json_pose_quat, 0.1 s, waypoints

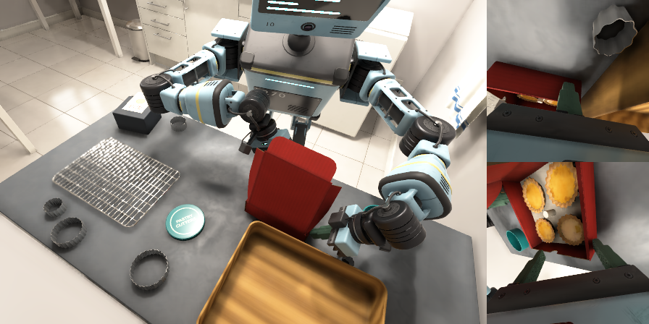R 486 33 71, 16 51 -85, -24 -81 -53, 92. L 652 153 37, -16 -54 -83, 96 -28 0, 0. Base. Camera 982 3 628, -65 -12 -75, -24 97 6
{"right": {"position": [0.486, 0.033, 0.071], "rotation": [0.274, -0.951, 0.139, -0.043], "gripper": 0.092}, "left": {"position": [0.652, 0.153, 0.037], "rotation": [0.176, 0.766, 0.572, -0.235], "gripper": 0.000}, "base": [0.000, 0.000, 0.000]}

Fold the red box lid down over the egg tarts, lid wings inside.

{"right": {"position": [0.473, -0.005, 0.089], "rotation": [0.276, -0.951, 0.132, -0.041]}, "left": {"position": [0.656, 0.174, 0.052], "rotation": [0.179, 0.760, 0.580, -0.232]}}
